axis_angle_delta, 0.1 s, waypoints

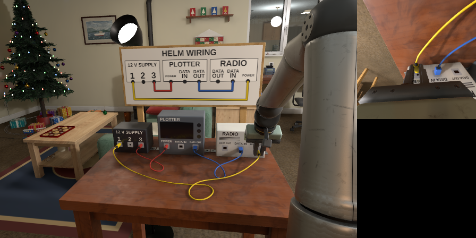R 32 -532 49, 0 -42 -91, 100 0 0, 13. Base. Camera 202 273 425, 15 -94 -30, -99 -15 -3

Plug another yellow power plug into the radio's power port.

position: 0.0 0.0 0.0; gripper: 0.0
base: 0.0 0.0 0.0
